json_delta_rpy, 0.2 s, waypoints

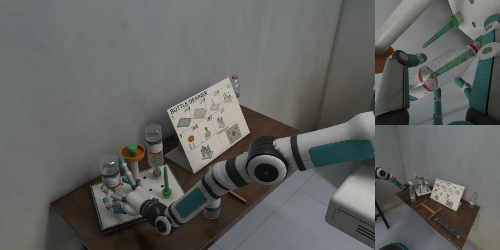R 836 327 148, 99 11 2, -11 99 2, 82, tips 0 -49 146, 112 -36 129, 29 40 147, -28 39 147, -111 -36 131. Base. Camera 11 790 997, 59 -60 -54, -72 -69 -2

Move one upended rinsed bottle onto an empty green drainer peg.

{"arm": {"position": {"x": 0.0, "y": 0.0, "z": 0.2}, "thumb": {"thumb_x": 0.0, "thumb_y": -0.1, "thumb_z": 0.0}, "index": {"index_x": -0.3, "index_y": 0.2, "index_z": 0.3}, "middle": {"middle_x": -0.4, "middle_y": -0.6, "middle_z": 0.0}, "ring": {"ring_x": 0.2, "ring_y": -0.5, "ring_z": -0.1}, "little": {"little_x": -2.7, "little_y": -0.8, "little_z": -2.8}}}
